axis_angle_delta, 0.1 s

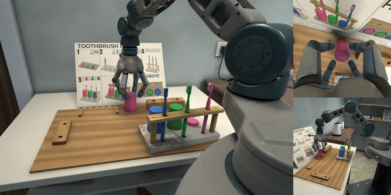R 601 -223 849, 0 0 -100, -93 -36 0, 65, tips 0 -42 157, 42 0 157, 0 42 157, -42 0 158. Base. Camera 87 300 1147, 58 -71 -40, -77 -64 3

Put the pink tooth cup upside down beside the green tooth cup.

position: 0.0 0.0 -0.6; rotation: -0.25 -0.95 -0.17 0.2; gripper: 6.6; index: 0.0 0.0 0.0; middle: 0.0 0.0 0.0; ring: 0.0 0.0 0.0
base: 0.0 0.0 0.0
